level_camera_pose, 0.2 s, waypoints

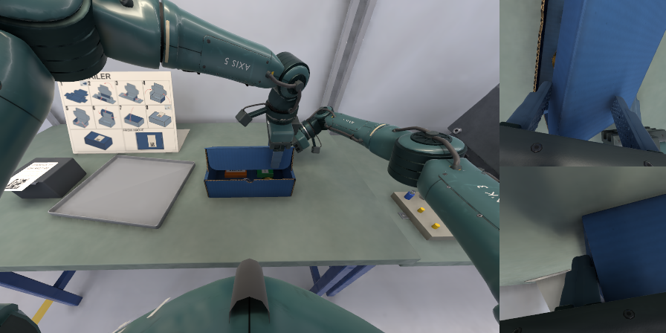R 85 366 499, -81 58 -12, 10 -7 -99, 0. L 67 279 378, -1 98 20, -2 -20 98, 72. Base. Head 0 41. Camera 407, 0 66 75, 100 0 0
R521591375419558488510493401000 L517570344499598520498480598072 B500500500 E500500

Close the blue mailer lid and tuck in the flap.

R521592375419558488509493401000 L517575342500598520499480598082
